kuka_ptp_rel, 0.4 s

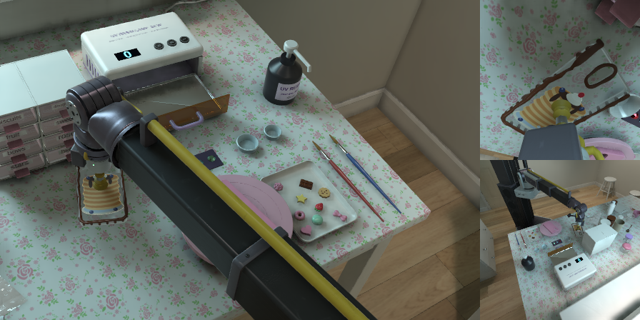R joints 33 89 170 217 0 -89 -33, 773 -477 57, 0 0 -100, 0 -100 0, 0. Torso joints 501. Camera 498 93 856, 6 -66 -75, -96 -24 14

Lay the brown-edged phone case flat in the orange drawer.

PTP_REL {A1 0.00, A2 0.71, A3 -0.1, A4 -0.3, A5 0.00, A6 -0.70, A7 0.00}
